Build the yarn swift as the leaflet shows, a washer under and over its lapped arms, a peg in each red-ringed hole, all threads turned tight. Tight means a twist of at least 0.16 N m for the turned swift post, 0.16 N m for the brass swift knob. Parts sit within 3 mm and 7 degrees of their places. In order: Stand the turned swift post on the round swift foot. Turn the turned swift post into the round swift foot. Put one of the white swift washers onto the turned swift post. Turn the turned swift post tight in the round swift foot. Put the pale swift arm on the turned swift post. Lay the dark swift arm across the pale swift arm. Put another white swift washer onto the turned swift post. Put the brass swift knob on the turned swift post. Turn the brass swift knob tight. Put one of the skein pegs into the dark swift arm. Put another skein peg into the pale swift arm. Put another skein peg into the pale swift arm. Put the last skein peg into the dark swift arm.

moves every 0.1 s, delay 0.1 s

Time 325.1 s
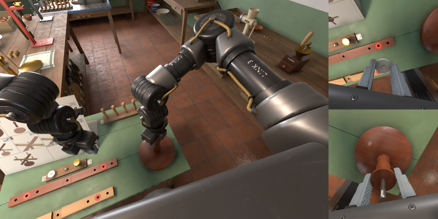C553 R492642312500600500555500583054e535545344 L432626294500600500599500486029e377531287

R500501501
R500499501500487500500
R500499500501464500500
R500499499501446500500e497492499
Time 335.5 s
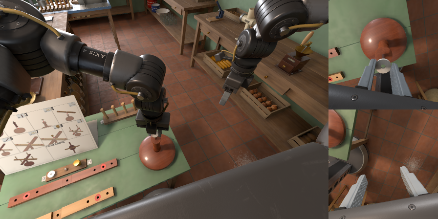C553 R561601339500600500558501581065e617514322 L491625312500600500599500487029e436530309

L500509500
L500506500
hold
hold
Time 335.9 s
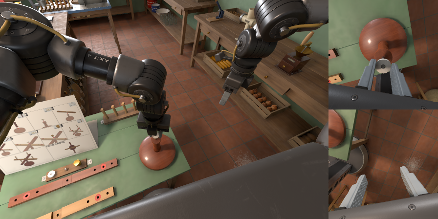C553 R561601339500600500558501581065e618514322 L492628312500600500599500487029e437532309

hold
hold
L499509500
L499517500
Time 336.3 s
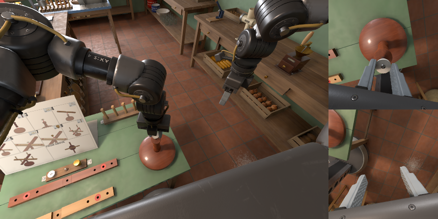C553 R561601339500600500558501581065e618514322 L492629312500600500599500487029e437533309

L499521500
L500519500
L500513500
L500505499500500500517
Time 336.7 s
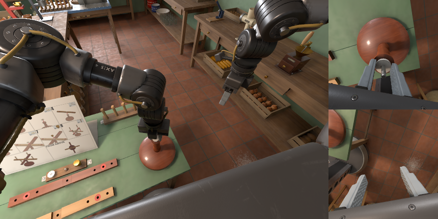C553 R561601339500600500558501581065e618514322 L491637312500600500599500487029e438538310

hold
hold
hold
L499498500
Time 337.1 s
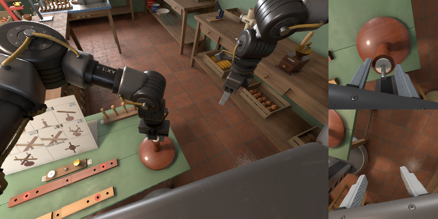C553 R561601339500600500558501581065e617514322 L491637312500600500599500487046e438539310

L499489500
L500479500
L500473500
L498474500500501500500
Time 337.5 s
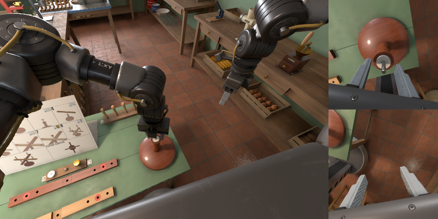C553 R561601339500600500558501581065e618514322 L491630312500600500599500487046e437534310

L487477500500503500500
L472482501500506500500
L453491500500509500500
L440500498500512500500e445494491
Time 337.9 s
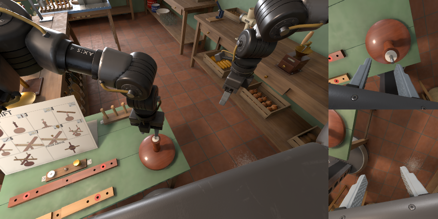C553 R561601339499600500558501581065e617514322 L481623312500600500598500480046e425527307

L434508494500514500500e441497487
L434512491500515500500
L437516486499516500500
L439518482499516500500
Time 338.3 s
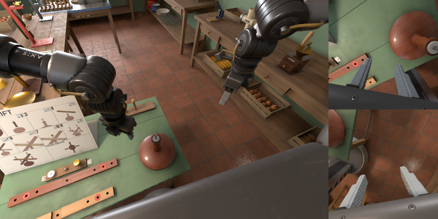C553 R561600339500600500558501581065e618514322 L455627308500600500592500460046e402528301

L440520478500515500500
L442521474500515500500
L444522469500516501500e451516470
L447523465500516501500e452516466
